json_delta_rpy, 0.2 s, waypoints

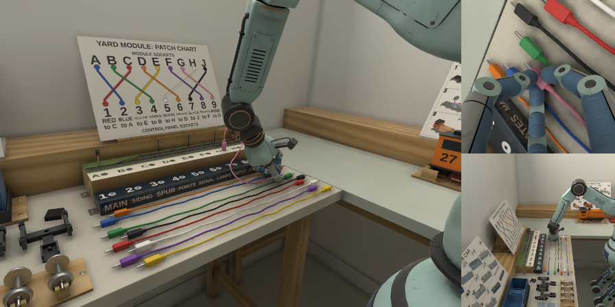R 468 -190 17, 3 -62 -79, -4 78 -62, 7, tips 0 -9 147, 13 5 147, -11 5 147. Base. Camera -39 349 326, 76 -56 -33, -58 -81 4

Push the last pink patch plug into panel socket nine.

{"arm": {"position": {"x": -0.2, "y": -0.2, "z": 1.3}, "rotation": {"roll": 0.0, "pitch": 0.0, "yaw": -0.2}, "grip": 0.00, "thumb": {"thumb_x": 0.0, "thumb_y": 6.5, "thumb_z": -3.4}, "index": {"index_x": -10.4, "index_y": -3.9, "index_z": -5.0}, "middle": {"middle_x": 10.9, "middle_y": -4.4, "middle_z": -5.5}}}
